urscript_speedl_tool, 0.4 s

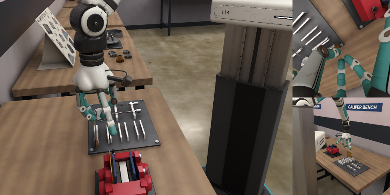R -140 368 627, -2 100 -1, -98 -2 -18, 13, tips 0 -14 146, 112 -36 130, 8 11 147, -8 12 146, -112 -36 129. Base. Camera 499, -1 45 89, 100 1 0

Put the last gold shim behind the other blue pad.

speedl(in_tool([-0.125, 0.019, 0.054, 0.05, 0.00, -0.02]), a=5)
rq_move(235)
set_thumb([0.000, 0.000, 0.000])
set_index([0.000, 0.000, 0.000])
set_middle([0.000, 0.000, 0.000])
set_ring([0.000, 0.000, 0.000])
set_little([0.000, 0.000, 0.000])
set_base([0.000, 0.000, 0.000])
